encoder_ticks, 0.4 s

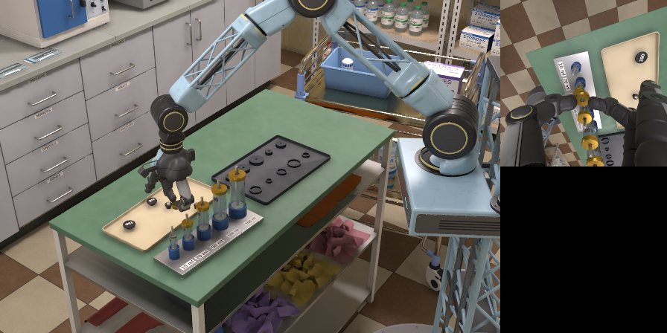R joints 14 46 29 92 -28 49 78, 784 70 178, 0 -1 -100, 62 -79 1, 17, tips 0 -23 158, 30 106 171, 0 17 160, -30 96 176. Torso joints 626. Camera 464 1643 1300, 6 -84 -53, -100 -7 0
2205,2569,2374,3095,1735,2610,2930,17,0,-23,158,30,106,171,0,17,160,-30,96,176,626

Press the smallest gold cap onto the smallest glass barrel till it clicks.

2197,2598,2410,3075,1696,2624,2818,2,0,-15,154,30,108,170,0,6,155,-30,95,176,626
